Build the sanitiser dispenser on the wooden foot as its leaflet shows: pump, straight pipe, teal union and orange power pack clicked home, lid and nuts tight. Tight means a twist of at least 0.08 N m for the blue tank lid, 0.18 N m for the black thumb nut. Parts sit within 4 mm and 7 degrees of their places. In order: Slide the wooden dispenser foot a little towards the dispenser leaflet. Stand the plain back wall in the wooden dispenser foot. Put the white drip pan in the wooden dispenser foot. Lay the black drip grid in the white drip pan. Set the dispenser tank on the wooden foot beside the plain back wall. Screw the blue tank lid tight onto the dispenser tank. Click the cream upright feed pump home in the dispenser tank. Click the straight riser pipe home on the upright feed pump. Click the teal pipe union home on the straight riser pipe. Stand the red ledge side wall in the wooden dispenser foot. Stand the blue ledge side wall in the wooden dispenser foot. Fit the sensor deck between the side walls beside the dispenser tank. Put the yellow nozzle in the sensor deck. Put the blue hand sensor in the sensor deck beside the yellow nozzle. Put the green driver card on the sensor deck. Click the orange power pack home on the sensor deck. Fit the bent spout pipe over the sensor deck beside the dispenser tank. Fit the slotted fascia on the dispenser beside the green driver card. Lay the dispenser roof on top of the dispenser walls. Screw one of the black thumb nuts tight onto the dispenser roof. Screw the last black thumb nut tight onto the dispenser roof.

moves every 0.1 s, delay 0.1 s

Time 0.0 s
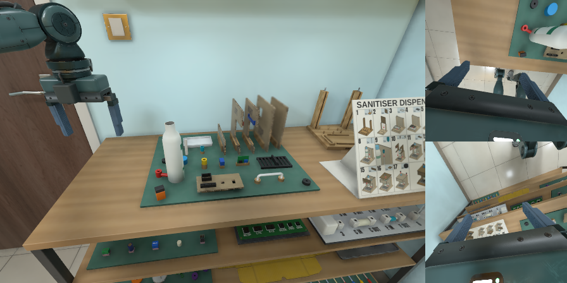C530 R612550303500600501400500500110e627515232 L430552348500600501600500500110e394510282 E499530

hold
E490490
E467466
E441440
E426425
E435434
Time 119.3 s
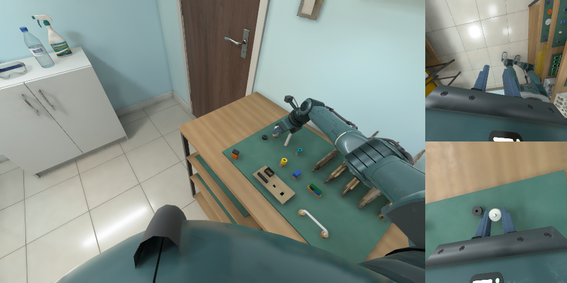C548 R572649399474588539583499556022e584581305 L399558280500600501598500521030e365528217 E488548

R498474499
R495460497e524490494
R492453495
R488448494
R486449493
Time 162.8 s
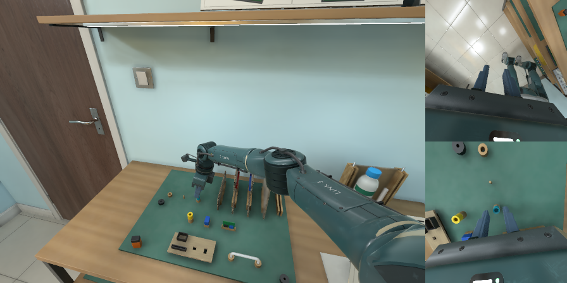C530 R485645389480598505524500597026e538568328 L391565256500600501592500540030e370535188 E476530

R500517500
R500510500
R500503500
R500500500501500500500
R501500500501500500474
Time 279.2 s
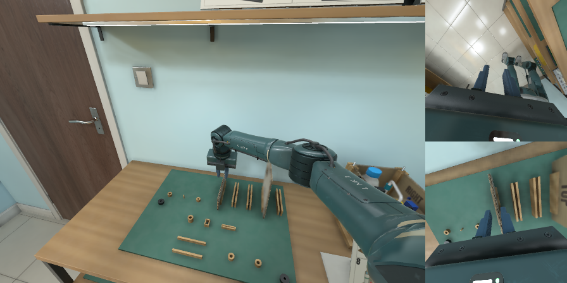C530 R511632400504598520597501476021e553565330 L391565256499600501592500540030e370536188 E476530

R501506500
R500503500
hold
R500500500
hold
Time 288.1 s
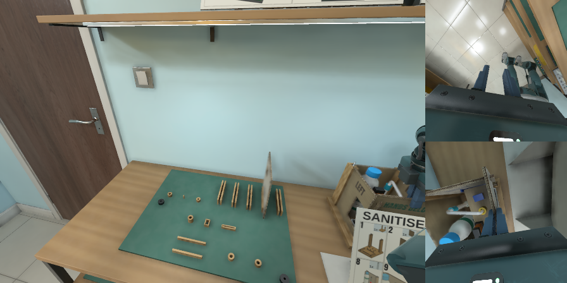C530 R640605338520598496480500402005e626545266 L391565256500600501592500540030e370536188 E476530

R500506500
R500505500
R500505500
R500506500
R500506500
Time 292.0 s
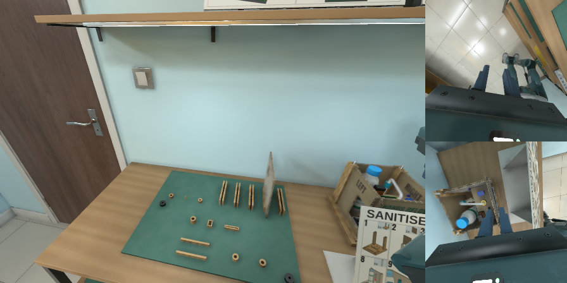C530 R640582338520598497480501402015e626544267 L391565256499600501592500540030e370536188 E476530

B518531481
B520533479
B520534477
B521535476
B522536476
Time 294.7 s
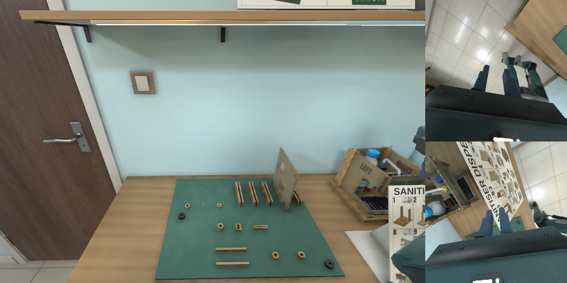C530 R638582340517599499483502401015e626544267 L391565256500600501592500540030e370536188 E476530

R484504512502495506500
R480504515503493508500e498496506
R477504516504492509500
R472504518505492510500
R467504520506491512500
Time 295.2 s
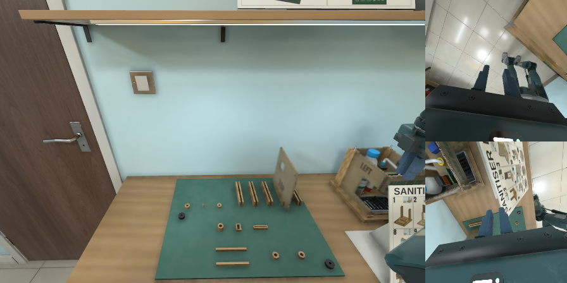C530 R625584349500600507496507400015e625543271 L391565256500600501592500540030e370536188 E476530

R463504521506491513500e497497509
R459503522506491515500e497496511
R455501523507490517500e497499512
R452498523508490518500e496500512
R449497523508491519500e496500512
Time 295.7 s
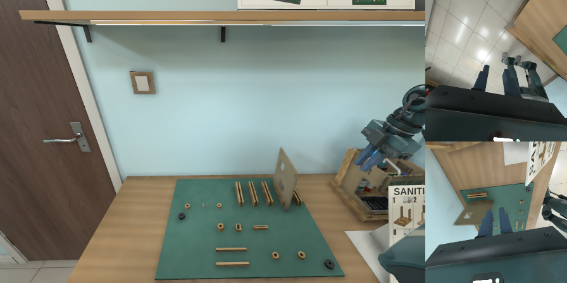C530 R601585361469594517510521403015e624543277 L391565256499600501592500540030e370536188 E476530

R447495523508493520500e495501512
R445491523509494522500
R445488523509495524500
R445484523508497525500
R447482524508499525500
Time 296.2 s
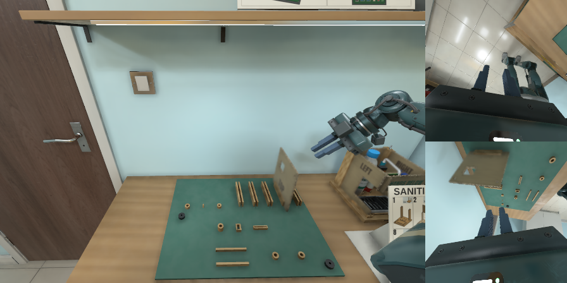C530 R575580373435572525507539408015e621544285 L391565256500600501592500540030e370536188 E476530

R450481524507502526500
R454479526506505527500
R460479528504507527500
R466481530502510526500
R472485531500513526500
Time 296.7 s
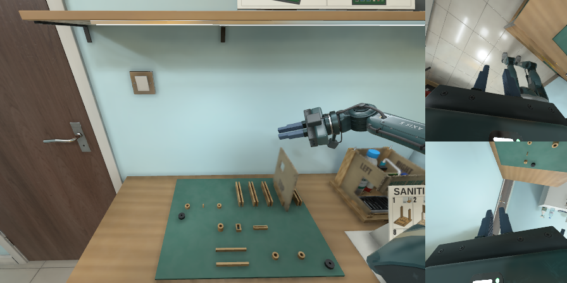C530 R551569388413531538477544413015e616548294 L391565256500600501592500540030e370536188 E476530

R480490533498516524500e491514513 Le500499500
R487495535496518523500
R493501536496520519500
R498503536498522512500
R501505531502523502500e494506507
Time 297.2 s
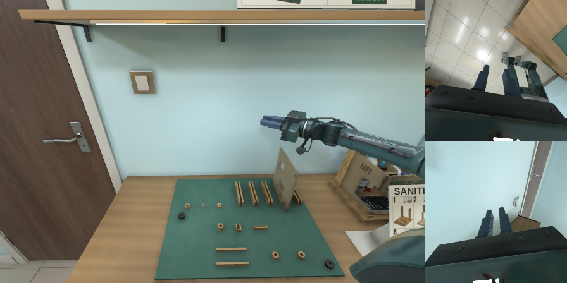C530 R545567408428502569433525430015e611555300 L391565256500600501592500540030e370535188 E476530

R503503524505521491500e496498506
R503502515505517482500e498494504
R503504508504514477500e499494501
R503508502502511475500e501495499
R503512497499508472500e500495501
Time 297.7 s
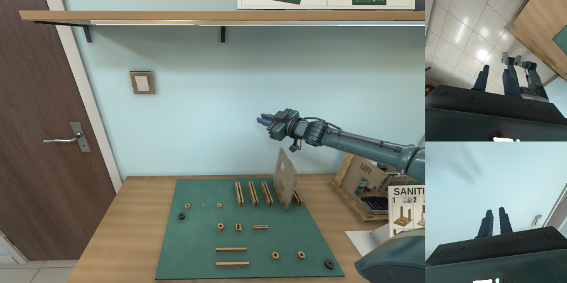C530 R547570414451516586430552451015e610553302 L391565256500600501592500540030e370535188 E476530

R502517492496504470500e500495501
R501519487494500470500
R502521482492497469500
R504521480491494468500
R506521479491491469500
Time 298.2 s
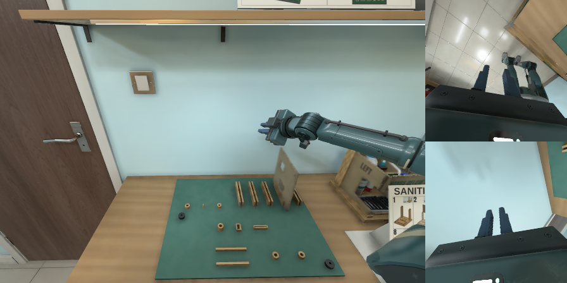C530 R548580406469549582468575443015e610550302 L391565256500600501592500540030e370535188 E476530

R509519480490488470500
R513517482490487471500
R515514484491486474500
R516512485491484476500
R517510485491483477500
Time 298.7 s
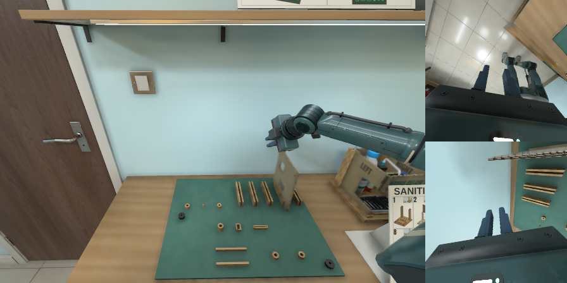C530 R555589396484576563527564428015e610548302 L391565256500600501592500540030e370535188 E476530

R517509485490482478500
R516508484490482480500
R513506484490481483500
R513505483489480485500
R511504483489480486500
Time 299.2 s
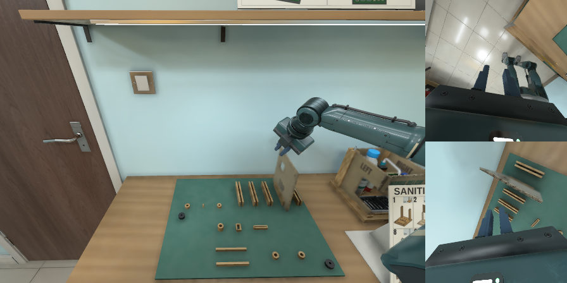C530 R563593387494591542568535436015e610547303 L391565256500600501592500540030e370535188 E476530

R510503483489481488500
R509502483489481490500
R508501483490481492500
R507500484490482493500
R507499485491483494500
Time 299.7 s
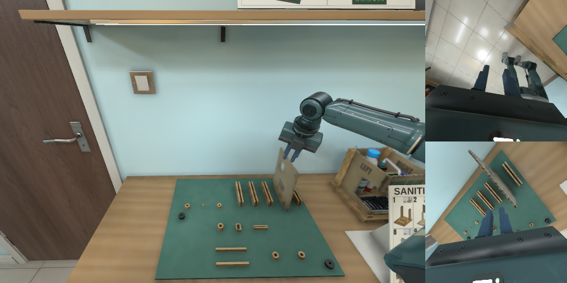C530 R567594378498597522591511460015e610547303 L391565256500600501592500540030e370535188 E476530

R505498486491483495500
R505498486492484496500
R504498488493486498500
R503498489493488498500
R503498490494489498500
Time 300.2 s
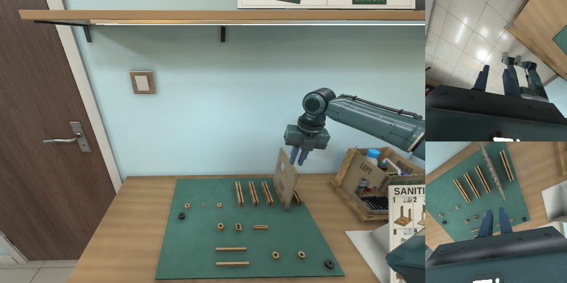C530 R569593371500600508599502485015e610547303 L391565256500600501592500540030e370535188 E476530

R502498491494490499500
R503498492495491499500
R502498494496493500500
R501499495497495500500
R501499497498497500500
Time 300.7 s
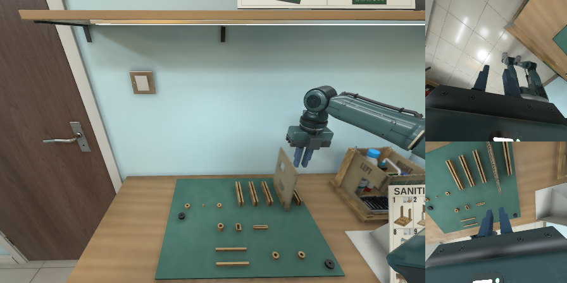C530 R571592367500600501600500498015e610546303 L391565256500600501592500540030e370535188 E476530

R501499498499498500500
R500500500500499500500
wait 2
R500500500
R500500501500500500507
R501502508
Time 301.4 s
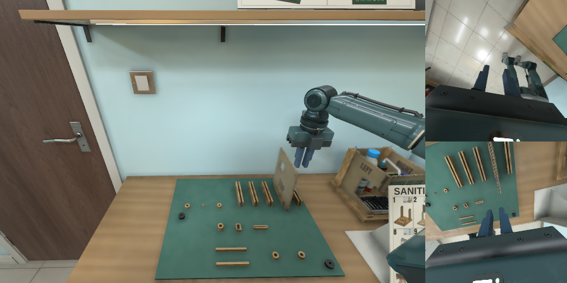C530 R571592367500600500600500500016e609546303 L391565256500600501592500540030e370535188 E476530

R503504517
R504509528
R505514536
R506516539
R506515539
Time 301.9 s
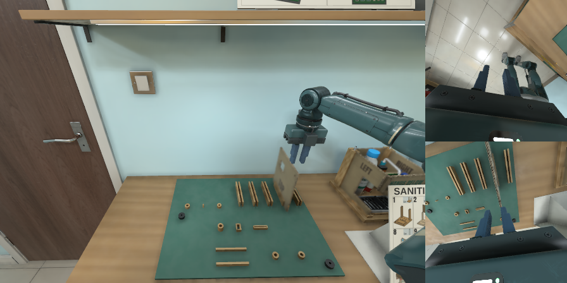C530 R573596380499600500600501500022e600548313 L391565256499600501592500540030e370535188 E476530

R504512529
R502509518
R502506509
R501504503
R500503500
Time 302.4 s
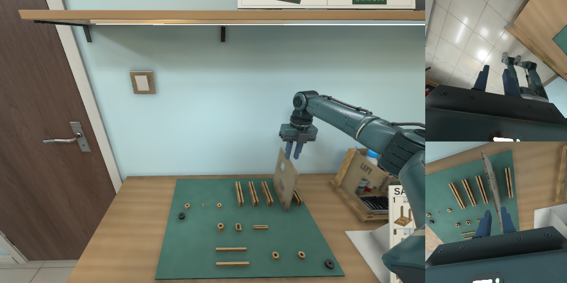C530 R575601391499600500600501500022e593550319 L391565256500600501592500540030e370535188 E476530

hold
hold
hold
hold
R500510501500500499496
R501519501
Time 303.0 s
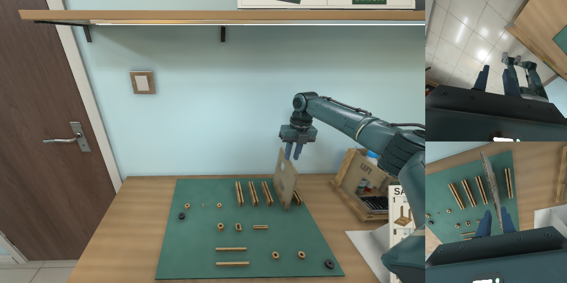C530 R574605392500600500600500500018e593550319 L391565256500600501592500540030e370535188 E476530

R500523500
R500519500
R500512500
R500504500
hold
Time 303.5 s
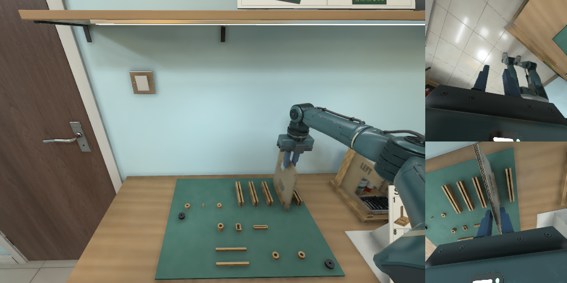C530 R574611392500600500600500500018e592553319 L391565256500600501592500540030e370535188 E476530

R500499500500500500496
hold
R500500500500500500496
hold
R500500500500500500497
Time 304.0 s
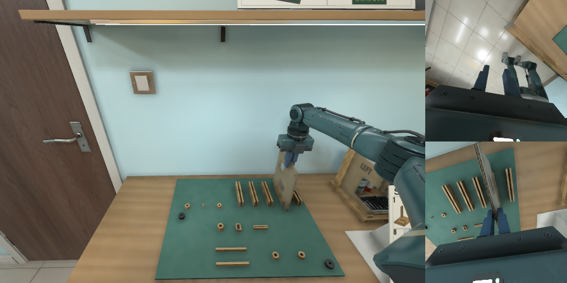C530 R574611392500600500600500500010e592553319 L391565256500600501592500540030e370535188 E476530

hold
R500500500500500500497
hold
hold
R500500500500500500506
hold
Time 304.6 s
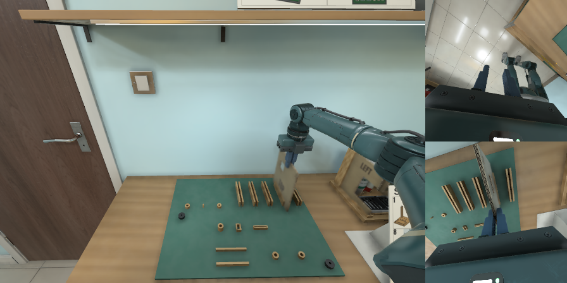C530 R574611392500600500600500500005e592553319 L391565256500600501592500540030e370535188 E476530

hold
hold
hold
R501495496504500500500
R501490491509500500500
R501489486514500501500
